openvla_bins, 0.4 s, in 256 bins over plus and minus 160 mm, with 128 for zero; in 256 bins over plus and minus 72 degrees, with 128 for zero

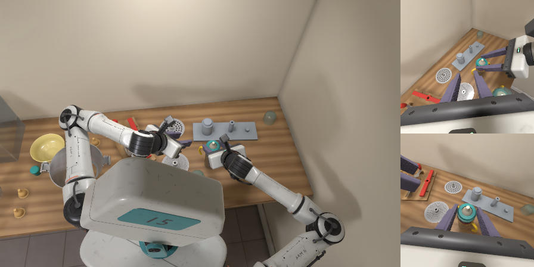R 50 48 1140, -29 -22 93, 93 -28 23, 58. L -62 21 1043, 39 -3 92, 78 54 -32, 41. Base. Camera 1139, 3 -54 -84

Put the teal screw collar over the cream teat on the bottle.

128 131 133 127 128 128 109 128 128 128 128 128 128 81 128 128 128
